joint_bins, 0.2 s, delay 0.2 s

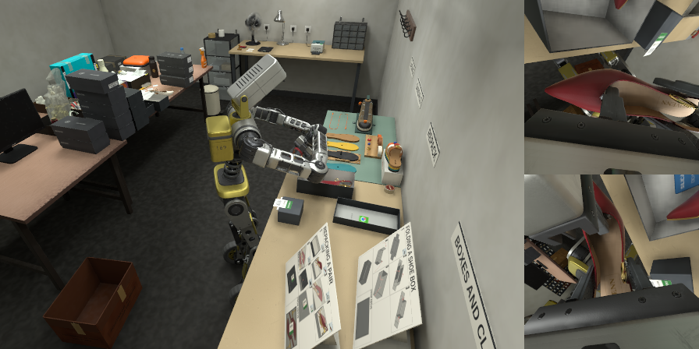R joints 70 21 -74 97 -72 99 32, 312 -12 205, -55 17 -82, 56 -65 -51, 53. L joints 57 28 -71 85 -64 97 25, 326 46 153, -71 -41 -57, -19 -67 71, 0. Torso joints 470. Base. Camera -133 -1363 1141, 16 79 -59, 98 -21 -1

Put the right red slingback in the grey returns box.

128 128 128 128 128 128 128 97 128 130 131 130 129 126 127 0 128 128 128 128
